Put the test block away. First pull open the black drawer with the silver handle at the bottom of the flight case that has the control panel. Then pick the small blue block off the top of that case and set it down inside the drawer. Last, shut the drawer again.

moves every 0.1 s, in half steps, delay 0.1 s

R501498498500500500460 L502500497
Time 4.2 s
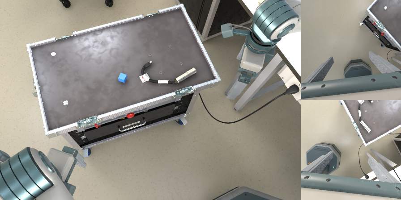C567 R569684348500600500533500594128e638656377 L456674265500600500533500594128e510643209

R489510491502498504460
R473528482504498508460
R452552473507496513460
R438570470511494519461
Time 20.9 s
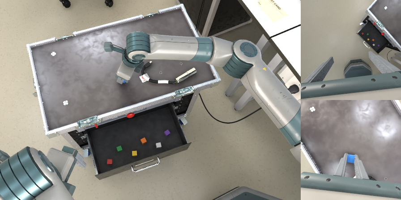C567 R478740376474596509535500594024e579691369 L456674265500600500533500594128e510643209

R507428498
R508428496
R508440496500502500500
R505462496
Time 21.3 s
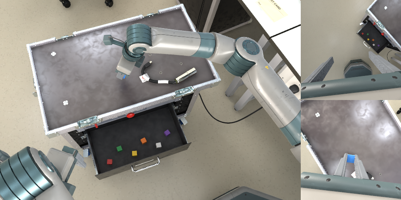C567 R478730376474596509535500594024e579687369 L456674265500600500533500594128e510643209

hold
hold
hold
hold
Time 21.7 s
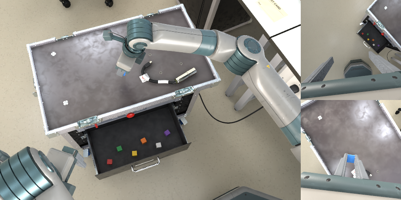C567 R479726376474596510535500594024e578685368 L456674265500600500533500594128e510643209

R509494472504502501500
R514490445509504502500
R523490414513506503500e511496506
R526492394515510504500
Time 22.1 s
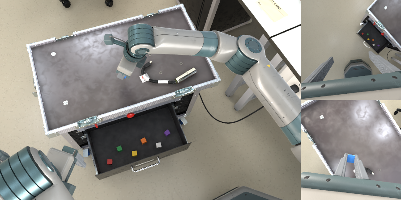C567 R480726372474596513537498593024e579685369 L456674265500600500533500594128e510643209

R529500376515512504500
R530510366513514503500
R528524362513514503500
R523538361513514503500
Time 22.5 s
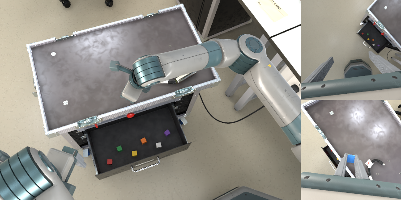C567 R485726353472593523543491590024e580685369 L456674265500600500533500594128e510643209

R517560369512516501500
R510580382510516500500e436530458
R501600400509516502500
R494616420507518500500
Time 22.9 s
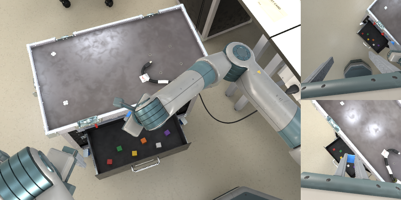C567 R487736333474591531551485585024e572688364 L456674265500600500533500594128e510643209

R486628439506518502500
R480634457503518502500
R475640473502518504500
R473642486502520504500e469582461
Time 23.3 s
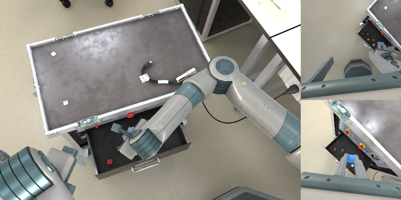C567 R485756323477590537559483579024e563698357 L456674265500600500533500594128e510644210

R471644498500520503500e475578463
R470642502499520504500e479580461
R474644508498522503500e485580463
R475644509496522505500e486580462
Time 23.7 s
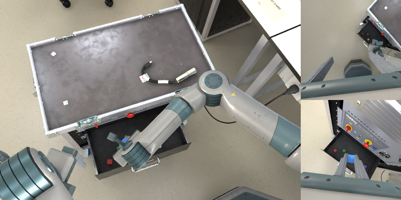C567 R480780323480590539568484571024e559710351 L456674264500600500533500594128e510643209

R477646513495522504500
R481644515494522505500
R484644521491524505500
R489644524491524505500e500576460
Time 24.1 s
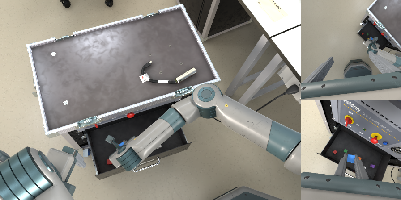C567 R476803325484591539577487562024e557723345 L456674265500600500533500594128e510643209

R497644530488526506500
R504640538486526505500
R516634548485526506500
R525628557484526505500
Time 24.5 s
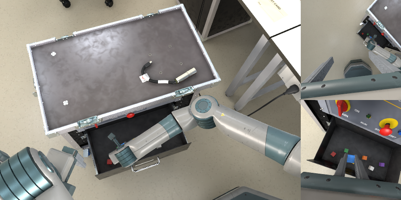C567 R476827330488593535585492551024e558735339 L456674265500600500533500594128e510643209

R532618560484526505500
R534610561484524505500e525550487
R530600553488518506500e516544482
R523592545494512505500
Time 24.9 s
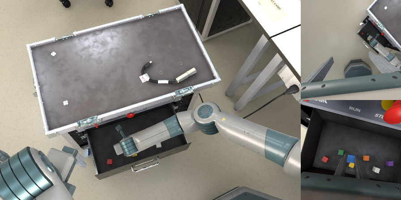C567 R480846339490596528592498539024e562745337 L456674265500600500533500594128e510643209

R514584528
R505576516
R502568507
R502556504
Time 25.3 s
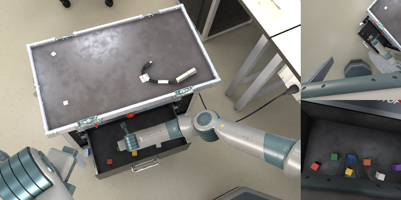C567 R482860344490596526593500536024e563751332 L456674265500600500533500594128e510643209

R502546501
R501534498
R501518498500500500500
R503508500
